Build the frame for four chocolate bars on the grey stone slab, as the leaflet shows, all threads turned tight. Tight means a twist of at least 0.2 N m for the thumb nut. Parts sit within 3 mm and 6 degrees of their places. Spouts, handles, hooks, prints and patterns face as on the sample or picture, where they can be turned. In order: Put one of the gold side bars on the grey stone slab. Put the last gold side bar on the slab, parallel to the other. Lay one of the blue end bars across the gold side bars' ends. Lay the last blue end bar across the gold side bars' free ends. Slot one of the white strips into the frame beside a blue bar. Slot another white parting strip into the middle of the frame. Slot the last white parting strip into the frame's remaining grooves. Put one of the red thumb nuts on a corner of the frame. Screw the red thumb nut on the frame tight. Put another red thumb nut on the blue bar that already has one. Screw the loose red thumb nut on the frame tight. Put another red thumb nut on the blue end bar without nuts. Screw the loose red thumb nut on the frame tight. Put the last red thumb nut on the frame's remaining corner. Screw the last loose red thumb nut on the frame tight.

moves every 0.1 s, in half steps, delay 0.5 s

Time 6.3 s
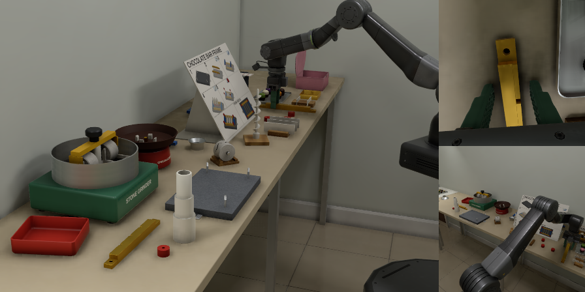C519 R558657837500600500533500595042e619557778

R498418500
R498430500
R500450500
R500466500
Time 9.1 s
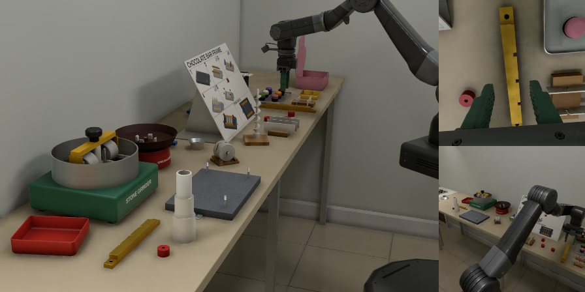C519 R569644834500600500532500595042e628544774

R502534500
R502524500
R502512500
hold
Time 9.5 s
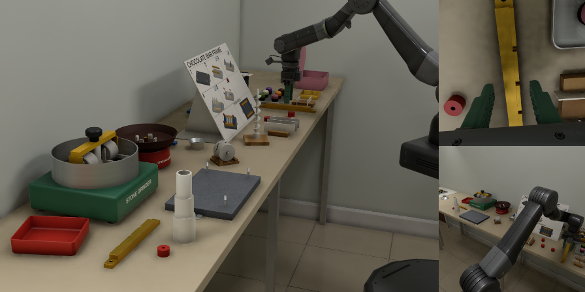C519 R571654833500600500532500595042e626547776

hold
R502498498500500500460
R502498498500500500460
R502498500500500500460
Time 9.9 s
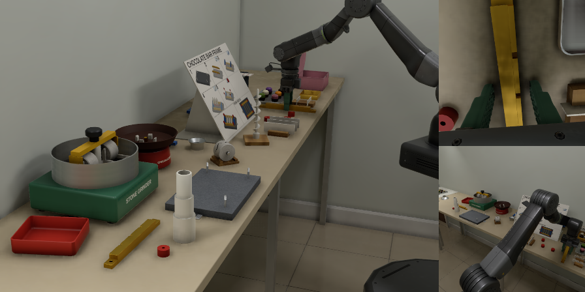C519 R571660833500600500532500595042e624549777

hold
R502498500500500500463
hold
hold
hold
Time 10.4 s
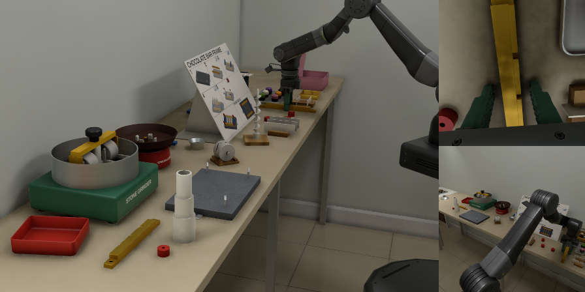C519 R571660833500600500532500595037e624549777

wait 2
R502486500
R502472500
R502448500
R504426497500498502500
R508408487500492502500
R514400472500486500500
